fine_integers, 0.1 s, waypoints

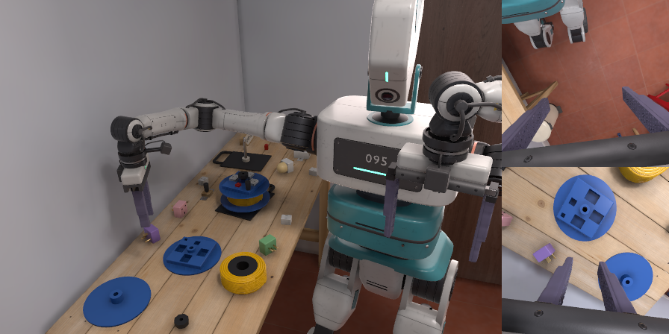R 365 -546 161, 0 0 -100, 80 60 0, 44. L 337 158 325, 0 0 -100, 0 100 0, 128. Base. Camera 973 238 794, -72 -51 -47, -54 84 -7
36530,-54618,16076,-14122,-28047,11,4447,33745,15850,32496,-1,31404,2,12800,0,0,0

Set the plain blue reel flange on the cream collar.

41496,-53686,16076,-13942,-28184,-8,4947,33684,15899,32523,-1,31408,-4,12800,2,5,6
